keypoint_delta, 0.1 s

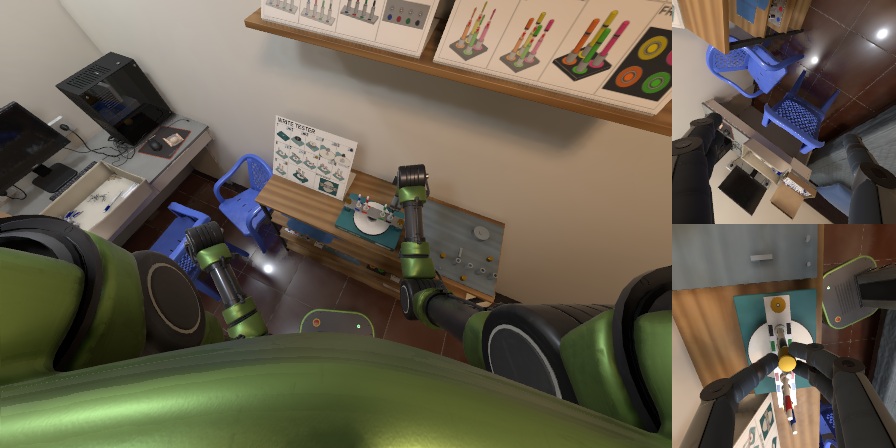R 240 766 466, -6 100 -7, -42 -9 -90, 11, tips 0 -14 145, 12 13 146, -12 15 147. L -435 765 269, -35 82 45, -13 44 -89, 126, tips 0 75 145, 12 -74 147, -12 -74 147. Base. Camera 989, 0 90 44, 100 0 0

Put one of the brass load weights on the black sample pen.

R500506500495498490504500510t500503499i500498499m500497499 L500500500500500500500500500i500500500m500500500 B500500500
